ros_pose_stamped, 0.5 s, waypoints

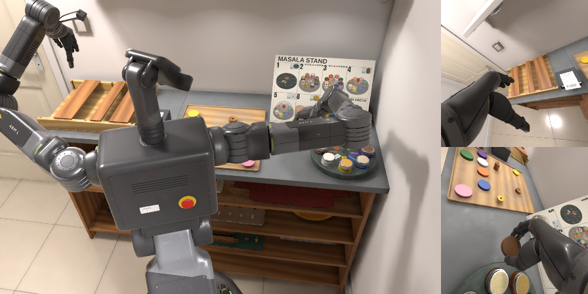R 318 -572 98, -4 -3 -100, 83 55 -5, 45, tips 15 17 124, 24 77 125, 6 76 125, -10 43 56, -22 42 51. L 493 241 466, 1 0 -100, -100 2 -1, 96, tips 15 12 123, 21 -106 124, 4 -106 125, -13 -107 122, -28 -104 102. Base. Camera -759 -54 1053, 74 -12 -66, -20 -98 -5
right_pose: {position: {x: 0.3180, y: -0.5718, z: 0.0978}, orientation: {x: -0.472, y: -0.881, z: 0.021, w: 0.013}}
right_gripper: {position: 0.0448}
right_thumb: {thumb_x: 0.0152, thumb_y: 0.0167, thumb_z: 0.1244}
right_index: {index_x: 0.0239, index_y: 0.0769, index_z: 0.1254}
right_middle: {middle_x: 0.0058, middle_y: 0.0762, middle_z: 0.1252}
right_ring: {ring_x: -0.0100, ring_y: 0.0427, ring_z: 0.0560}
right_little: {little_x: -0.0220, little_y: 0.0416, little_z: 0.0508}
left_pose: {position: {x: 0.4932, y: 0.2412, z: 0.4657}, orientation: {x: -0.700, y: 0.714, z: -0.002, w: 0.001}}
left_gripper: {position: 0.0960}
left_thumb: {thumb_x: 0.0151, thumb_y: 0.0120, thumb_z: 0.1231}
left_index: {index_x: 0.0211, index_y: -0.1057, index_z: 0.1242}
left_middle: {middle_x: 0.0040, middle_y: -0.1062, middle_z: 0.1253}
left_ring: {ring_x: -0.0125, ring_y: -0.1069, ring_z: 0.1215}
left_little: {little_x: -0.0281, little_y: -0.1044, little_z: 0.1022}
base: {forward: 0.0000, left: 0.0000, turn_left: 0.000}

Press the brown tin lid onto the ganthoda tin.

right_pose: {position: {x: 0.2657, y: -0.6287, z: 0.0862}, orientation: {x: -0.470, y: -0.882, z: 0.024, w: 0.014}}
right_gripper: {position: 0.0297}
right_thumb: {thumb_x: 0.0182, thumb_y: 0.0535, thumb_z: 0.1133}
right_index: {index_x: 0.0219, index_y: 0.0569, index_z: 0.1209}
right_middle: {middle_x: 0.0054, middle_y: 0.0582, middle_z: 0.1197}
right_ring: {ring_x: -0.0102, ring_y: 0.0428, ring_z: 0.0558}
right_little: {little_x: -0.0217, little_y: 0.0416, little_z: 0.0507}
left_pose: {position: {x: 0.4926, y: 0.2415, z: 0.4659}, orientation: {x: -0.700, y: 0.714, z: -0.002, w: 0.001}}
